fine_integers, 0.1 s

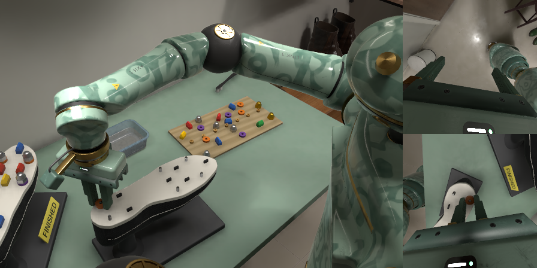R 564 21 183, 0 1 -100, 100 -7 0, 20. L 202 580 300, 0 0 -100, 0 -100 0, 110. Base. Camera 273 466 787, 16 -74 -66, -97 -23 2
56370,2090,18318,-22956,-21333,-34,1955,20206,57974,30043,31411,2,-16,11000,0,0,0

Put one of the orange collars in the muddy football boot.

56399,2080,17914,-22956,-21326,-23,0,20197,57959,30050,31414,2,-8,11000,-9,-10,-2
